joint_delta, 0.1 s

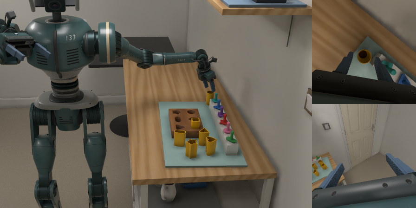R joints 68 25 -28 126 -119 83 12, 446 -26 1347, 61 72 -32, 79 -57 23, 110. L joints -53 29 92 64 -136 74 25, -198 764 915, -14 33 -93, 92 40 1, 56. Torso joints 485. Base. Camera 1718 244 1797, -89 10 -45, 10 99 2

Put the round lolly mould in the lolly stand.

L502500498499499497500500 B500500500
